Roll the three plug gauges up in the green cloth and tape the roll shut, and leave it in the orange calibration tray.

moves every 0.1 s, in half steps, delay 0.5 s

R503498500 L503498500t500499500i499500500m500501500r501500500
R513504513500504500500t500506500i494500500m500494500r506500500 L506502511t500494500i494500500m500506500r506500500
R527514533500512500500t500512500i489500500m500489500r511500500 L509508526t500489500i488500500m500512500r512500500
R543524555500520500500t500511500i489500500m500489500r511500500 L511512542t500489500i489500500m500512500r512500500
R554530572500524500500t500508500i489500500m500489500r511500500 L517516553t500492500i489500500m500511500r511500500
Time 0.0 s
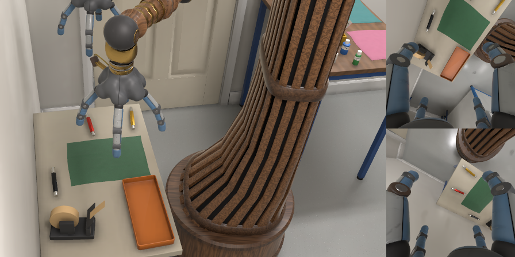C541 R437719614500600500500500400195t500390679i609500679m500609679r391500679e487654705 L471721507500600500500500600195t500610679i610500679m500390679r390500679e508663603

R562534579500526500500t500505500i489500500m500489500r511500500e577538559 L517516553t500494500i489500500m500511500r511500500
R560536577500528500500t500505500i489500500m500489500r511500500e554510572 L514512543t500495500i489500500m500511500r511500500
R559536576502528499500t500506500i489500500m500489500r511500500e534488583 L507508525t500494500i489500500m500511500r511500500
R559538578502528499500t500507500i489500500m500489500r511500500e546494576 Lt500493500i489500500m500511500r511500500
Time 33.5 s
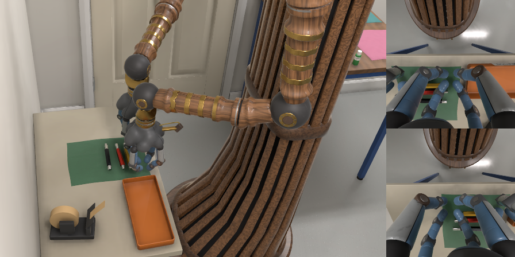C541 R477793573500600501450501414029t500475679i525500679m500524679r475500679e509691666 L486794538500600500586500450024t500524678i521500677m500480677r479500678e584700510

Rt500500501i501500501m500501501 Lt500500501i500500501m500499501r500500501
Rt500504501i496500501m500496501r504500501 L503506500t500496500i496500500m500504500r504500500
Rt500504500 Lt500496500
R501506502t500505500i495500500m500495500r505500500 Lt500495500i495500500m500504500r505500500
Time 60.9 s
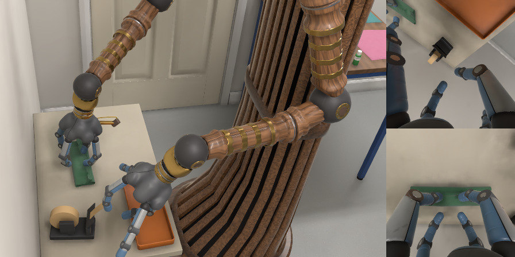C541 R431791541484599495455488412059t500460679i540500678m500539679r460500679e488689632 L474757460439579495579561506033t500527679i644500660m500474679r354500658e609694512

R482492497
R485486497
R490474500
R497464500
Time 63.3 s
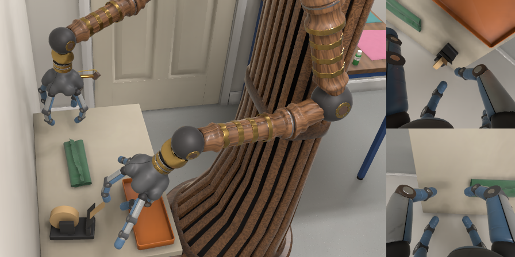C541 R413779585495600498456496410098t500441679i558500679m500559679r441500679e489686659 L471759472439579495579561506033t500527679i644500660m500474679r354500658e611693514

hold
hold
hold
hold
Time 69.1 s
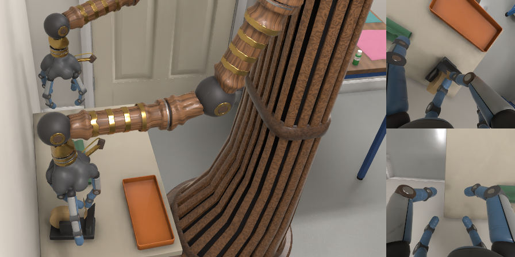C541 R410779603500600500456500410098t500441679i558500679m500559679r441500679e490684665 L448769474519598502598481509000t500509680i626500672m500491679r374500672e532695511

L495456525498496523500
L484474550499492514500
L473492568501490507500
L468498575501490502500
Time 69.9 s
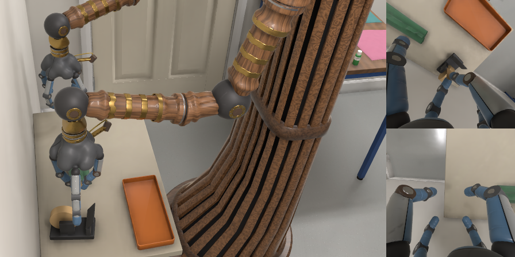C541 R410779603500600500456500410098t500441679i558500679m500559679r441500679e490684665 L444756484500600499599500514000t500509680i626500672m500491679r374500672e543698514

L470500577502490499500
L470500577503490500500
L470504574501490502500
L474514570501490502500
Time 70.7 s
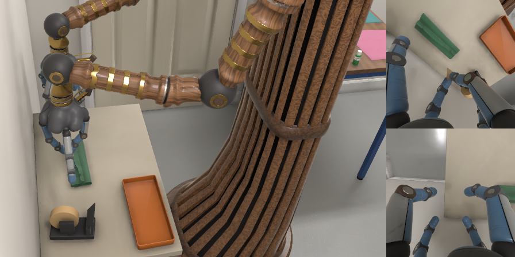C541 R409779603500600500456500410098t500441679i558500679m500559679r441500679e490684665 L429757518501600499596500530000t500509680i626500672m500491679r374500672e533695521

L493544532
L493540526
L495530519
hold
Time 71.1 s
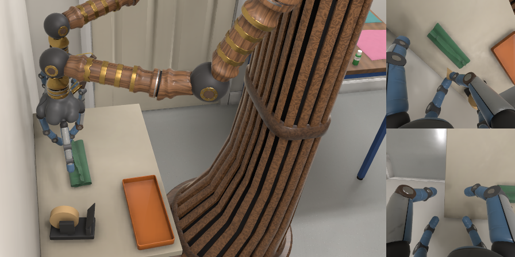C541 R409779603500600500456500410098t500441679i558500679m500559679r441500679e490684665 L425764530501600499594500533000t500509680i626500672m500491679r374500672e530694524

L503500500
hold
hold
hold
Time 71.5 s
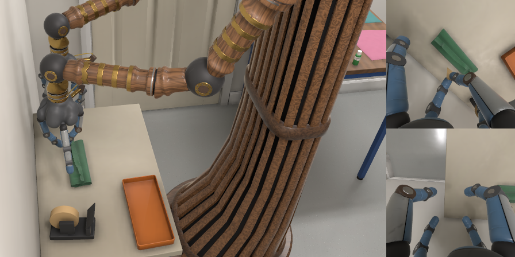C541 R409779603500600500456500410098t500441679i558500679m500559679r441500679e490685665 L422774537501600500594500533000t500509680i626500672m500491679r374500672e526692527

hold
hold
L502498496
hold
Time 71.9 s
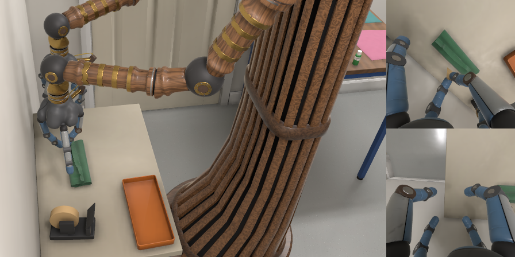C541 R409779603500600500456500410098t500441679i558500679m500559679r441500679e490685665 L422774538500600500594500533000t500509680i626500672m500491679r374500672e526692527

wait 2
L502516496496502498500
L504530492493504498500
L511530494493504498500
L517524499494504499500
L527518504
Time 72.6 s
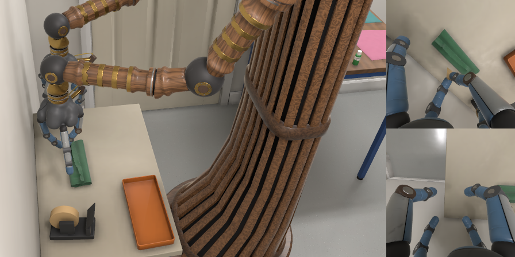C541 R409779603500600500456500410098t500441679i558500679m500559679r441500679e490684665 L422774537500600500594500533000t500509680i626500672m500491679r374500672e526692527

L532514507
L532516507
L529518507
L528518506
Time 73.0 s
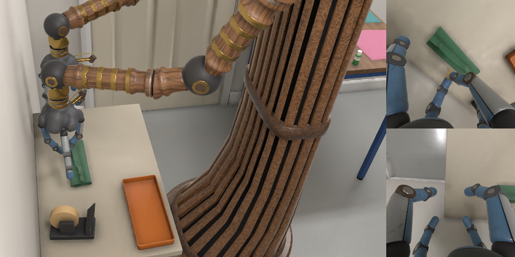C541 R409779603500600500456500410098t500441679i558500679m500559679r441500679e490684665 L423780536502600496595500531000t500509680i626500672m500491679r374500672e525691528

L525520505
L519520505
L518522503
L513520503
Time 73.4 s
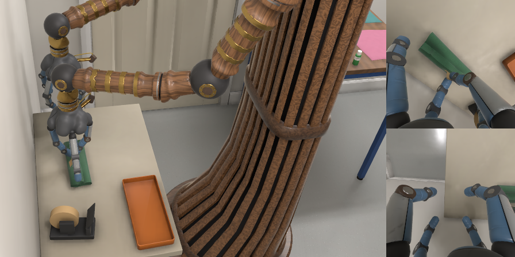C541 R410779603500600500456500410098t500441679i558500679m500559679r441500679e490685665 L430784538501600495595500530000t500509680i626500672m500491679r374500672e531694527

L508518501
L503514500502500496500
L503510500502500493500r499500500
L502506499504500492500t500496498i505500497m500505497r494500497
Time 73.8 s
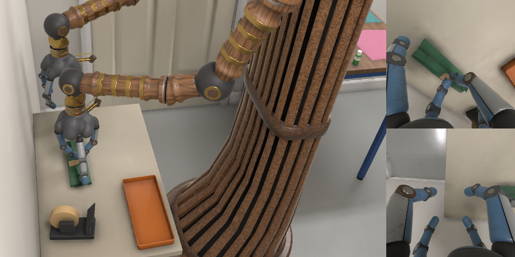C541 R409779603500600500456500410098t500441679i558500679m500559679r441500679e490684665 L434789539502600495595500530000t500509680i626500672m500491679r374500672e534695527

L503508497504500492500t500499498i513500492m500501499r487500491
L503504497504500489500t500506499i518500487m500493500r484500489
L507502499504500489500t500501499i514500489m500497500r486500489
L510500500504500489500t500506500m500490502
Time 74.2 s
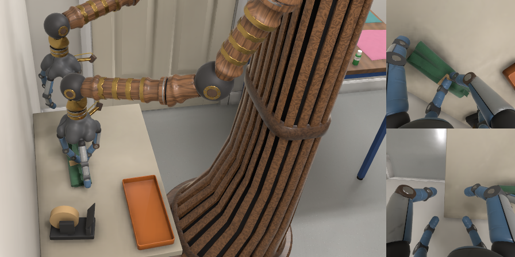C541 R410779603500600500456500410098t500441679i558500679m500559679r441500679e490684665 L435792540504600495595497530000t500509680i626500672m500492679r374500672e532694527

L514498501504500489500t500503500
L515496503504500489500t500508500m500484502
L513494503502500490500t500503500m500488502
L511492501502500490500t500509500m500484502
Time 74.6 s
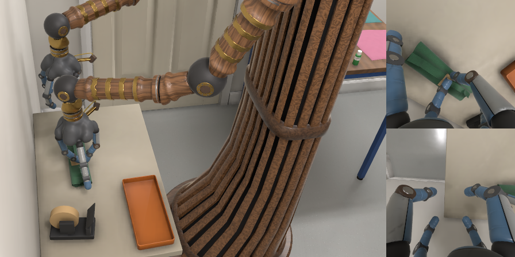C541 R410779603500600500456500410098t500441679i558500679m500559679r441500679e490684665 L435793540511599498595490530002t500512679i641500662m500491677r360500662e528693528

L511494501504500489500t500514500m501481502
L508496501t500513500m501479501
Lt500506500m501482501
Lm501485502
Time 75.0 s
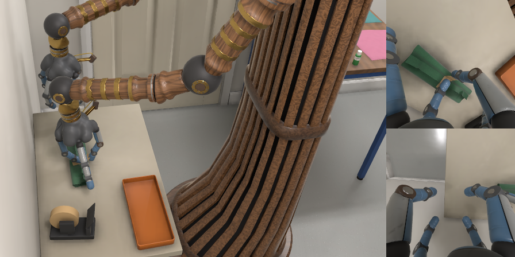C541 R409779603500600500456500410098t500441679i558500679m500559679r441500679e490685665 L438793541519598500594481529018t500519679i646500658m500481677r354500658e524691528

Lm501489503
Lm501492504
Lm501494505
Lm501495505
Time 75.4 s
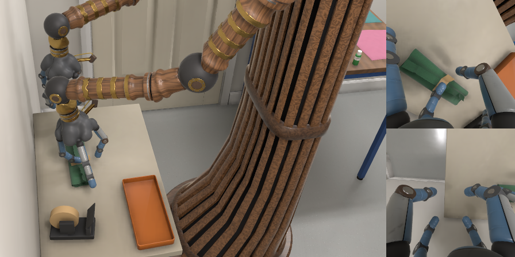C541 R409779603500600500456500410098t500441679i558500679m500559679r441500679e490684665 L440792541524597502593477529047t500532679i646500658m500466676r354500658e522690528

Lm501495505
Lm501494505
hold
Lm501492504
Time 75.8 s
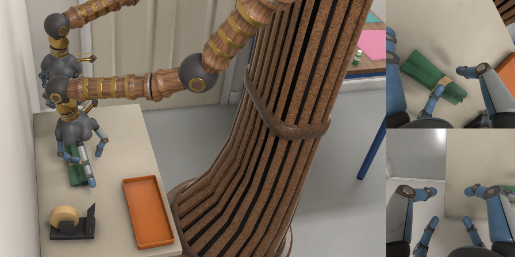C541 R410779603500600500456500410098t500441679i558500679m500559679r441500679e490684665 L439791541524597502593477529049t500532679i646500658m500463676r354500658e522690528

Lm501492504
hold
Lm501491504
hold
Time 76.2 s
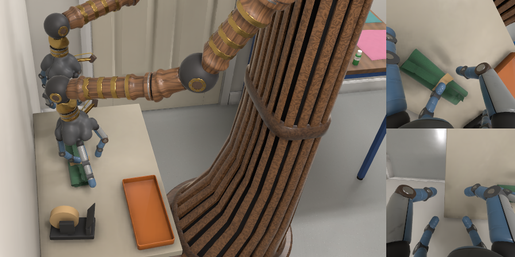C541 R410779603500600500456500410098t500441679i558500679m500559679r441500679e490684665 L440791541524597502593477529044t500532679i646500658m500468679r354500658e522690528

Lm501490504
hold
hold
hold
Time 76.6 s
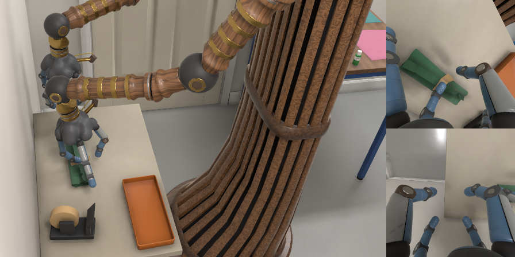C541 R410779603500600500456500410098t500441679i558500679m500559679r441500679e490684665 L440791541524597502593477529043t500532679i646500658m500469679r354500658e522690528

Lm501489503
hold
hold
Lm501489504
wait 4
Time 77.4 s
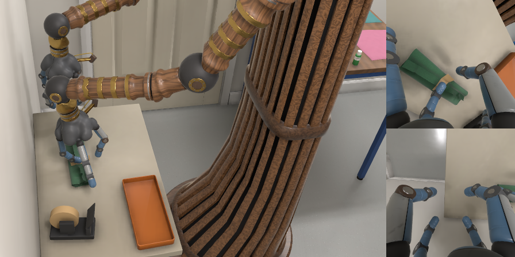C541 R410779603500600500456500410098t500441679i558500679m500559679r441500679e490684665 L440791541524597502593477529043t500532679i646500658m500469679r354500658e522690528

hold
hold
hold
hold
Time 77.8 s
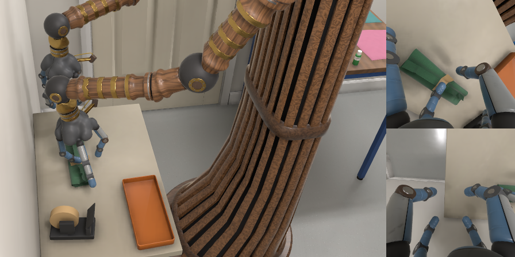C541 R410779603500600500456500410098t500441679i558500679m500559679r441500679e490684665 L440791541524597502593477529044t500532679i646500658m500468679r354500658e522690528

hold
hold
Lm501489504
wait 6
Lm502489504
L503500497t500497500m501498502
L500488497500500500500t500492500m500504500
L495478497498500504500m500506500
L486482496495500512500m500507499
L481494492493502516500t500497500m500506499
L480500491492502519500t500499500m500503499
L477502491494502521500t500496498i495500504m500506497r505500504
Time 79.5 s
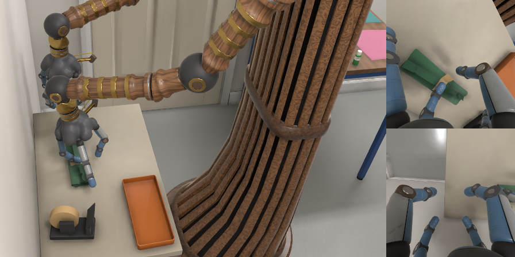C541 R409779603500600500456500410098t500441679i558500679m500559679r441500679e490684665 L440791541524597502593477529042t500530679i646500658m500468680r354500658e522690528

L481508492494502518500t500499500i501500500m500501500r500499500
L484512493494500515500t500497499i498500502m500504498r502500502
L492518496i494500505m500503499r507500506
L500520497i492500506r508500506
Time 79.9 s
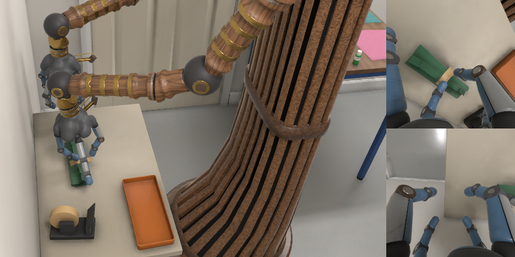C541 R409779603500600500456500410098t500441679i558500679m500559679r441500679e490685665 L436788540516599498594485529029t500524679i646500658m500475679r354500658e525692528

L502512499t500501500i497500502m499500500r503500502
L502504499t500504501i504500497m500496502r495500496
Lt500506502i508500494m500493503r491500493
Lt500506502i506500495m500493503
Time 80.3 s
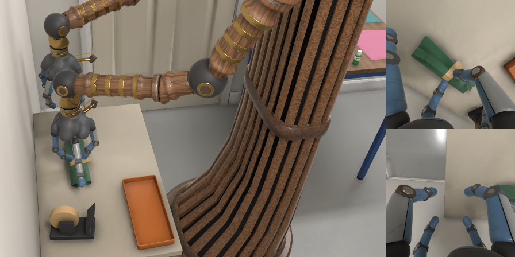C541 R409779603500600500456500410098t500441679i558500679m500559679r441500679e490684665 L431791538503600493596499529022t500520678i644500659m500479677r356500659e528693528

Lt500505502m500494502
Lt500507501m500496500
L504502499t500510501m500495500
L504506499m500498500
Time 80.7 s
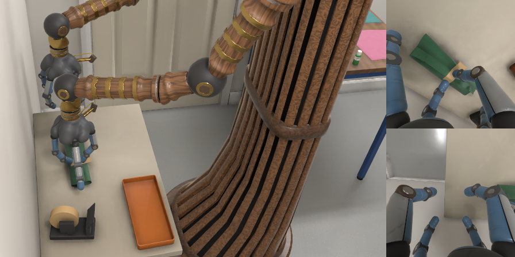C541 R409779603500600500456500410098t500441679i558500679m500559679r441500679e490684665 L430793538503600493596499529020t500520677i640500663m500481676r360500663e528693528

L504508499t500513502m500494500
L504510499m500496500
L504512499t500516503m500492500
L506514498t500515504m500495500
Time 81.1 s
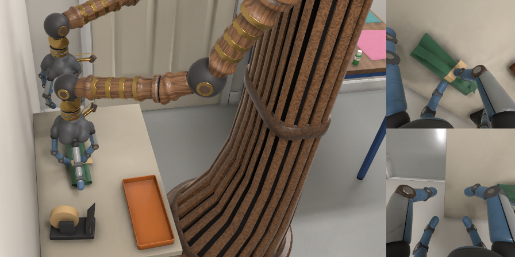C541 R409779603500600500456500410098t500441679i558500679m500559679r441500679e490684665 L430793538503600493596499529033t500526678i645500658m500473679r354500657e528693528

L509516498t500516504m500495500
hold
L506510498t500510503
Lt500509504
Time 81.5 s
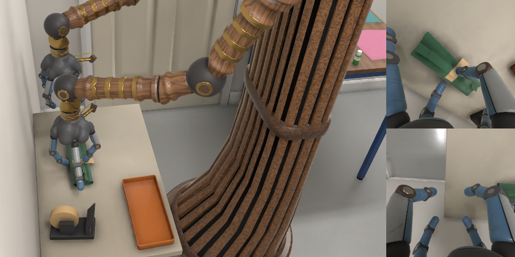C541 R410779603500600500456500410098t500441679i558500679m500559679r441500679e490684665 L430793538503600493596499529043t500531676i646500658m500468679r354500657e527692528

L509510498t500508504
Lt500507504
Lt500506504
hold
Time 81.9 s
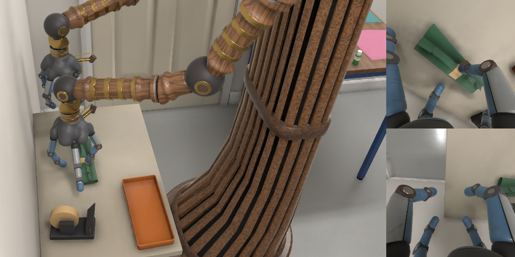C541 R409779603500600500456500410098t500441679i558500679m500559679r441500679e490684665 L430795539503600494596499529059t500541678i646500658m500462679r354500657e526692528

Lt500506503
Lt500514502m500494500
L507508496t500515502
L509496498t500515502m500495500
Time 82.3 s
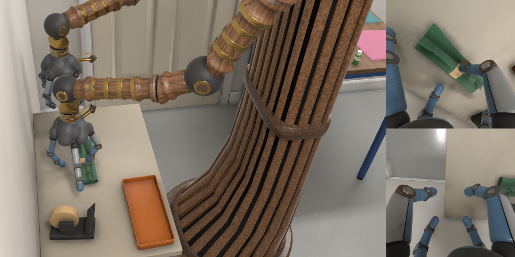C541 R410779603500600500456500410098t500441679i558500679m500559679r441500679e490684665 L430794539504600494596498529059t500541679i646500658m500462679r354500657e526692528

L509478498501500504500t500511502
L506458498505500506500t500505501
L504442499507500505500t500496500
L504442499507500502500t500491498
